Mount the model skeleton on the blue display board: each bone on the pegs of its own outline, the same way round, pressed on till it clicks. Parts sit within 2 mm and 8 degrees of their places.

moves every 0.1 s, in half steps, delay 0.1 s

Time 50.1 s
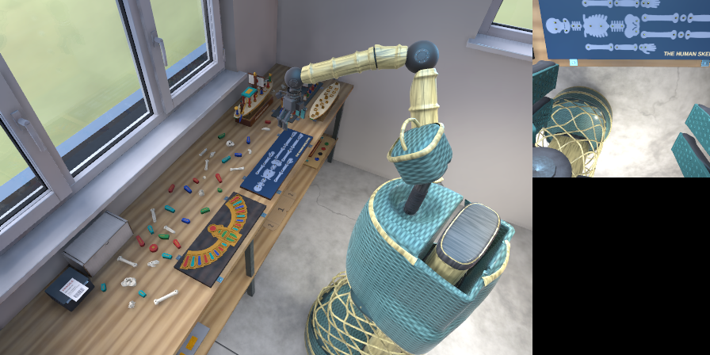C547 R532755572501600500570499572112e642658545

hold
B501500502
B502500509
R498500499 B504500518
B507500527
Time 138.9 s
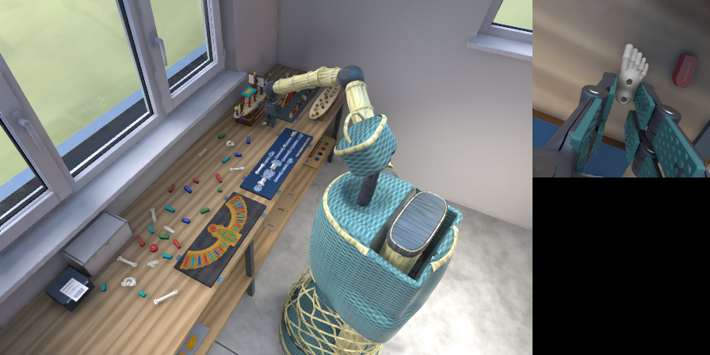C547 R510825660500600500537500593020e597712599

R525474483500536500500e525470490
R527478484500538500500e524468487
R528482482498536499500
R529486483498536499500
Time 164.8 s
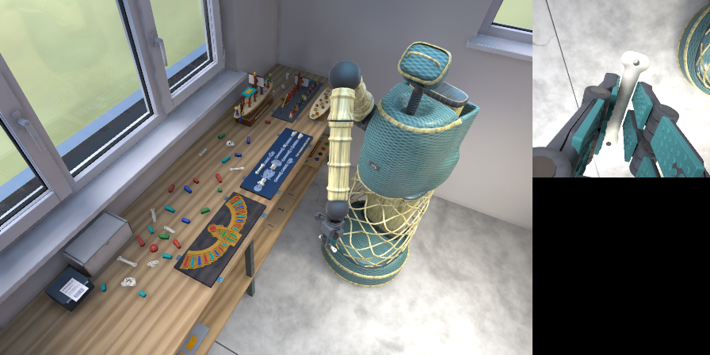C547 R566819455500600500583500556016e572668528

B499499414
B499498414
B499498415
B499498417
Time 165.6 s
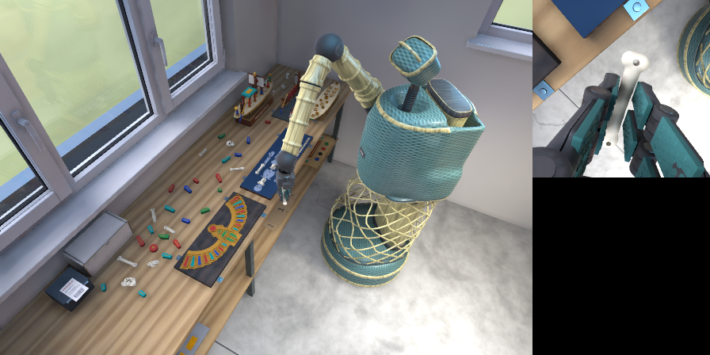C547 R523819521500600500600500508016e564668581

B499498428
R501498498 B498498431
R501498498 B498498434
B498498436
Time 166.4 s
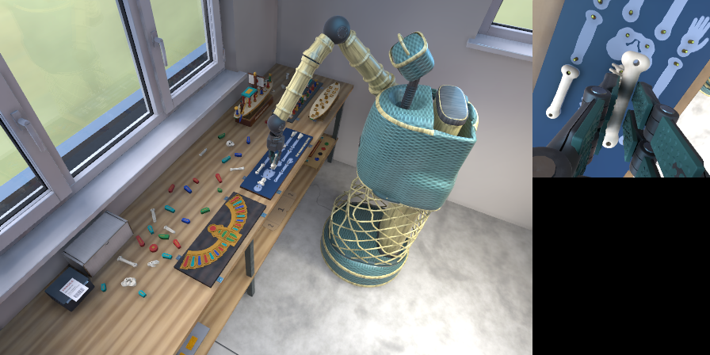C547 R515819581500600500595500469016e577668622

B498497459
B498497464
B499497469
B499497475
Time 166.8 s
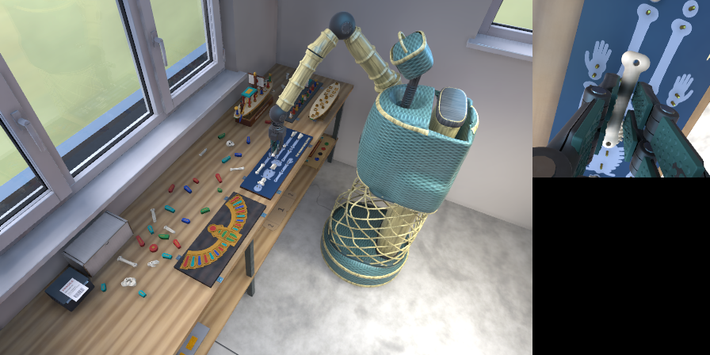C547 R517819599500600500591500458016e584668633

R499500497 B499497482
B499497486
B499497491
hold
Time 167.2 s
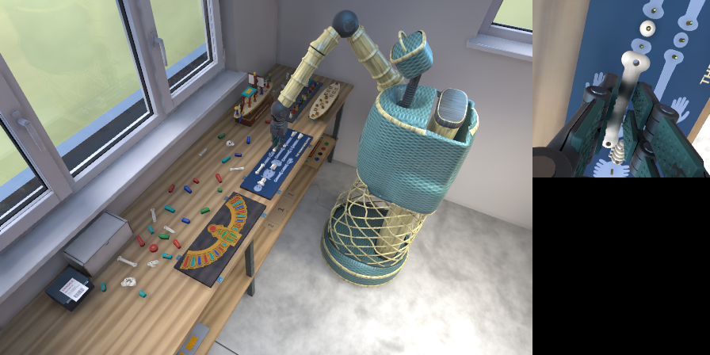C547 R519819606500600500589500454016e588668638

hold
hold
R506508502 B500500500
R509518503
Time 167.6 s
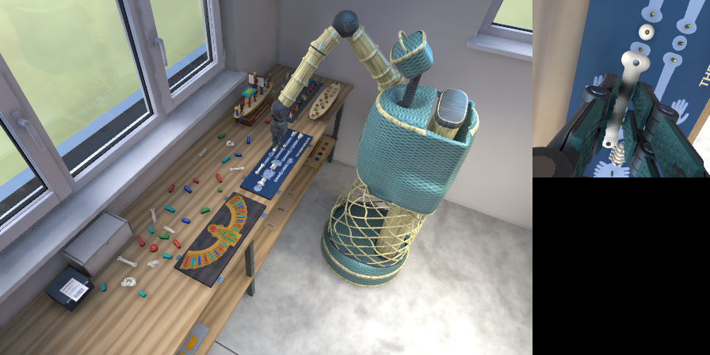C547 R519819607500600500588500453016e589668638

R506524502500498500500
R502522501
R502518501
R502512501
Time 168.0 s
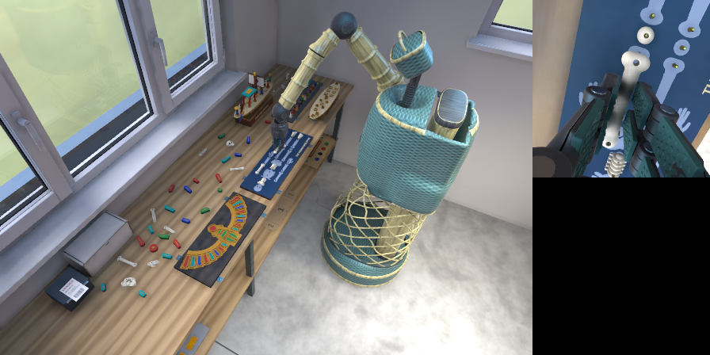C547 R520824607500600500589500454016e587670638

hold
hold
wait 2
R505502498
R510504497499500502500
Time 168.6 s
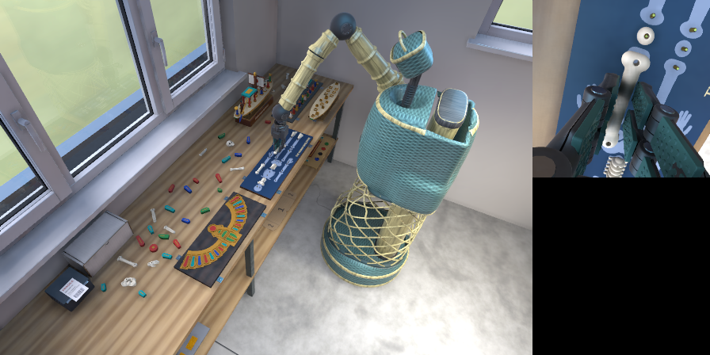C547 R520825607500600500589500454016e586671637

R509510499
R504516499
R500518500
R498518499
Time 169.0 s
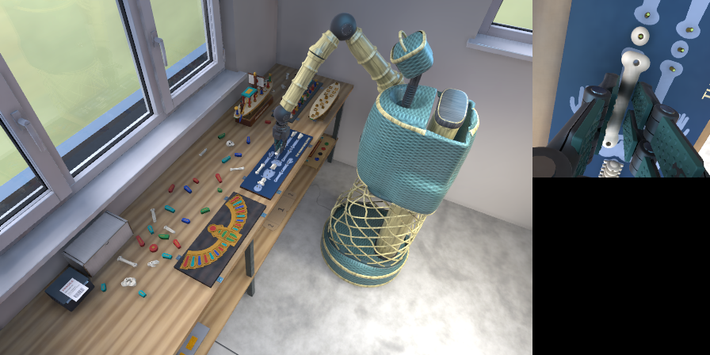C547 R522827607499600500589500454016e586671636

R500514500
R500510500e492508506
R500508500e494506506
R500508500
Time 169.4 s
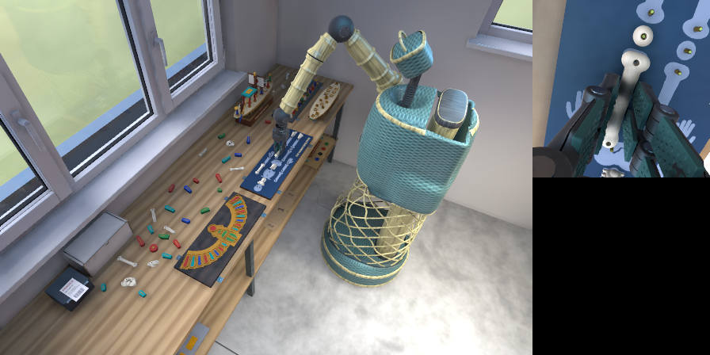C547 R522830607499600500589500454016e584673636

R500508500
R500506500
hold
hold
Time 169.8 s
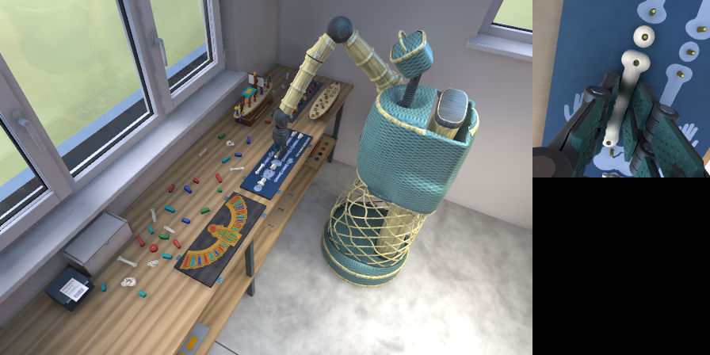C547 R522832607500600500589500454016e583674636

hold
R500500500500500500505
hold
hold
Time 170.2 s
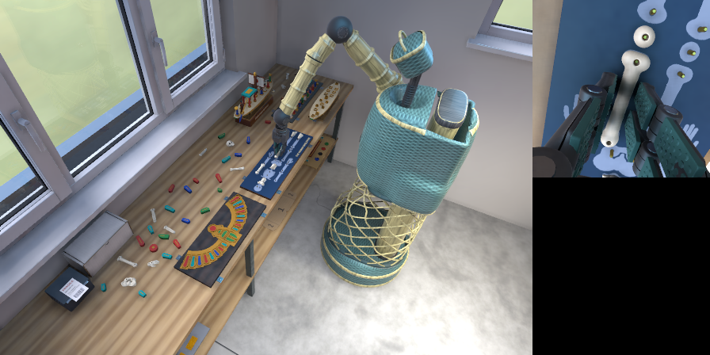C547 R522832607500600500589500454021e583674636

hold
R501488498
R501466498
R502462501
R502476501
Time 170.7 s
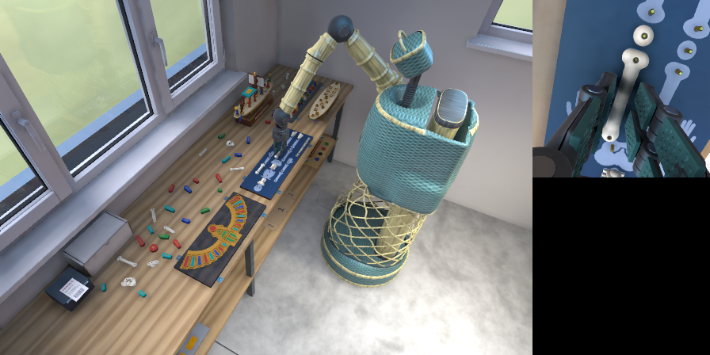C547 R522829607499600500589500454021e585672636

hold
hold
R500500500500500500478
hold
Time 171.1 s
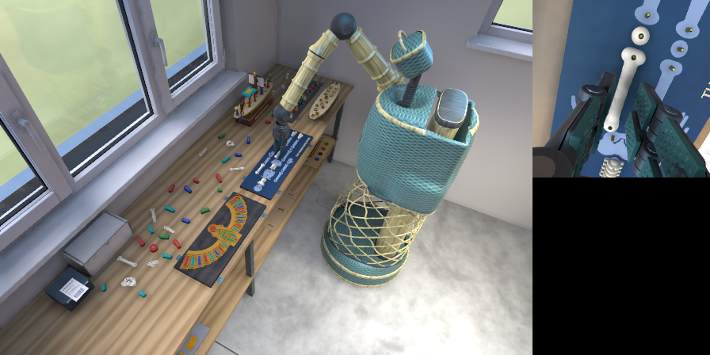C547 R522826607500600500589500454021e586670637

hold
hold
R500502500
R500514500
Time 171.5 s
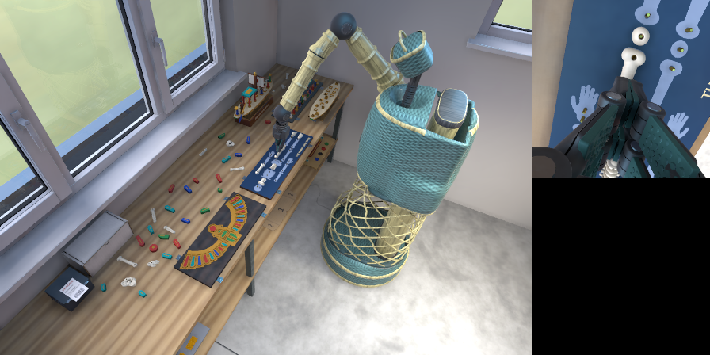C547 R522826607499600500589500454000e586670637

R500526500
R500534500
R500534500e480522497
R500538500
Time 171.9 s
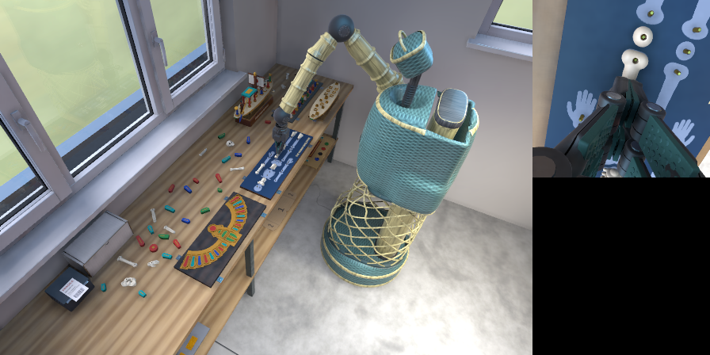C547 R522830607499600500589500454000e584673635

R500546500
R500548500
hold
hold
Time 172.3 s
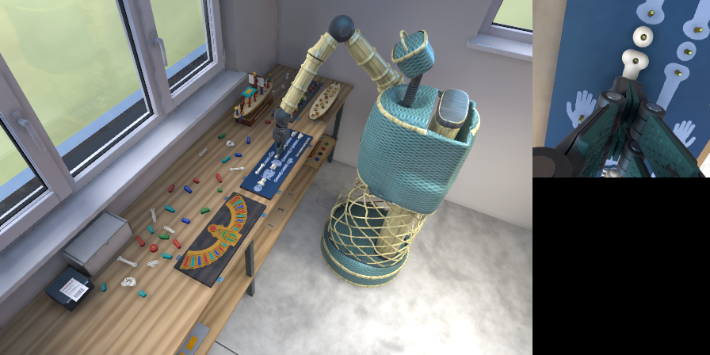C547 R522830607498600500589501454000e583673636

R500514500
R501482503
R502456518501498498500e527474525
R506436538500496500540e538466548
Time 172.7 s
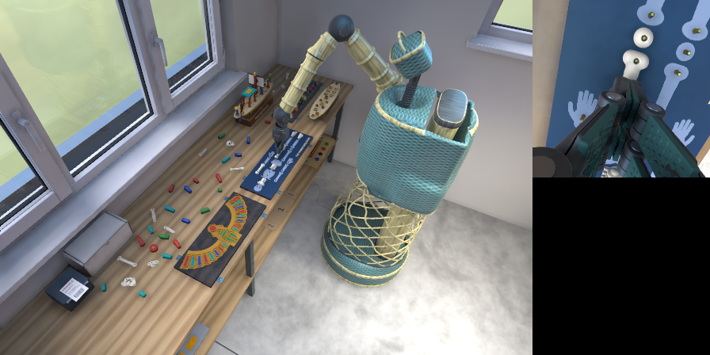C547 R522828608500600500589500454000e585672636

R505444570500496500540e540470565
R505460593500496500540e538478577
R507466605500496500540e538484584
R509466607501496498519e541488582
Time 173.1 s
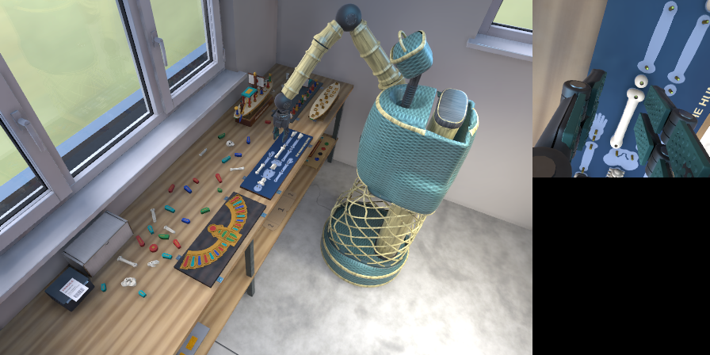C547 R523817624499600500590501457044e593666649

R509468607501496498500e542492579
R507472606500494500500e543494575
R506470608502494501500e546496574
R507468606502496501500e547498572
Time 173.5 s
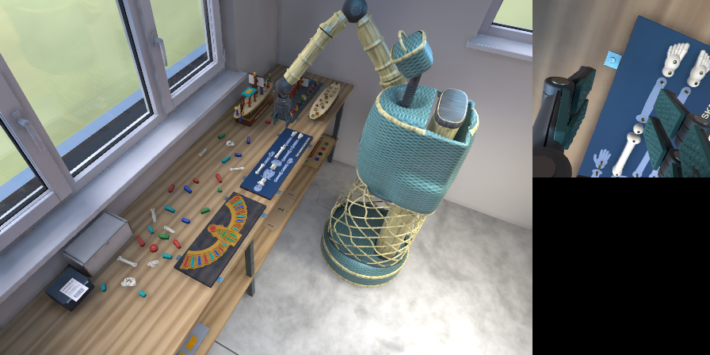C547 R525810647500600499592500461060e603664667

R509470607503496499500e546500567
R509470607501496498500e547504565
R507470606500496500500e547506564
R507470606502494501500e547508559
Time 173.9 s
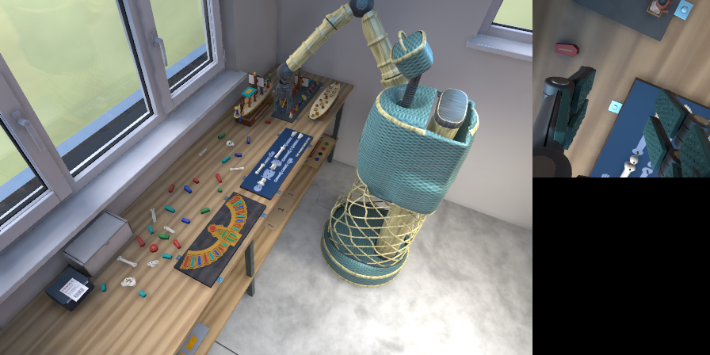C547 R527803671500600499593500464060e614664683

R509474607e543512558
R507476606502496501500e542514555
R508478609500496500500e538516554
R509478607501496498500e537518551
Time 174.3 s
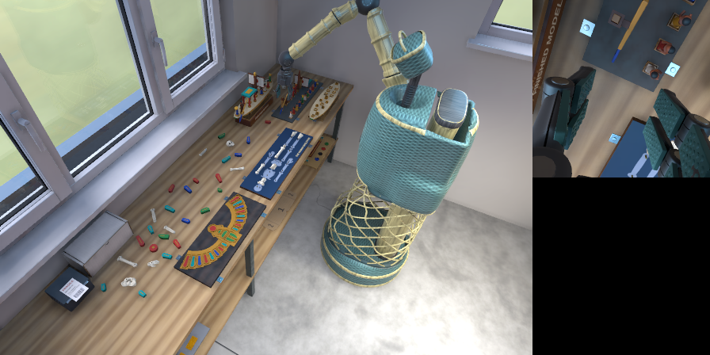C547 R529798694499600499594500467060e624667697

R507478606503494499500e534520548
R507478606502494501500e533522546
R506478608502496501500e531524543
R508478609502496501500e528526540
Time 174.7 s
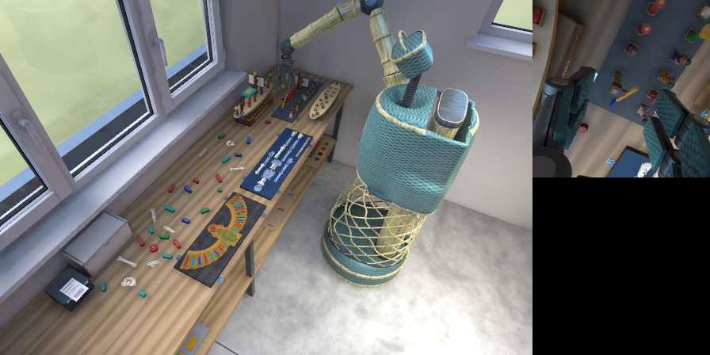C547 R531793718500600499596500471060e633672708

R508480609500496500500e525526538
R509480607500496500500e519528536
R508482609503494499500e515530535
R508488609503494499500e511532534
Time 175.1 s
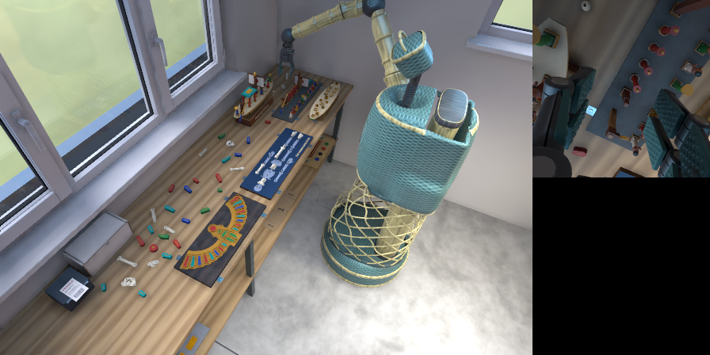C547 R533788742500600499597500474060e638678717

R506498608502496501500e505536534
R507508606502496501500e501542534
R508526603502496501500e494548536
R507542600502496501500e486554533
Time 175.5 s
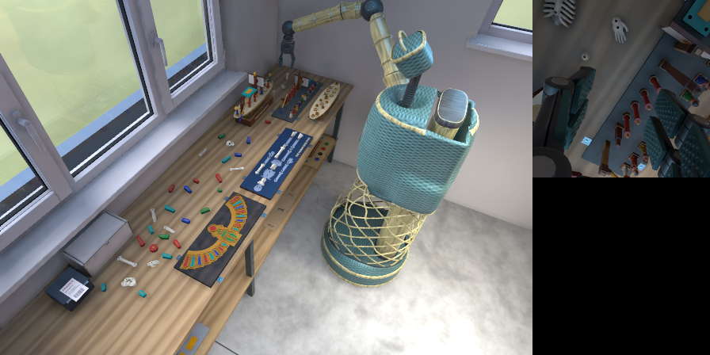C547 R534789766500600499598500478060e640686725

R507552600502496501500e482560534
R506552598502494501500e480562533
R506554596502494501500e479564531
R505558589502496501500e475568527
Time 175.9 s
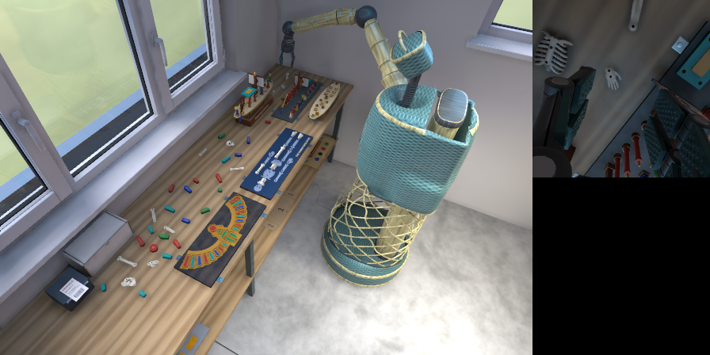C547 R536799788500600499598500482060e637699733

R504568573502496501500e475566523
R503576556502496501500e476562519
R500570540502496501500e480554514
R500556530e483544511
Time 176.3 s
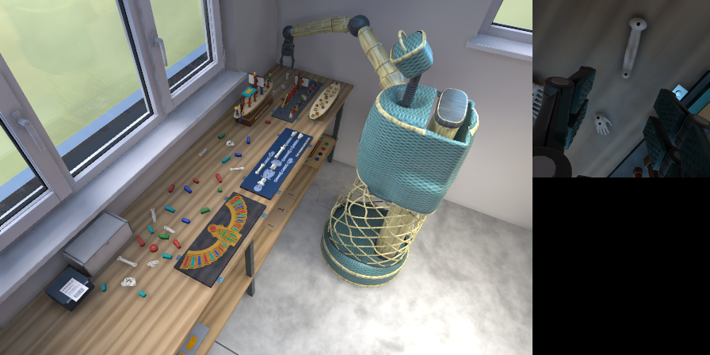C547 R538815803500600499599500485060e631714738

R500538519502498501500e489530507
R500524511
R499512502
hold
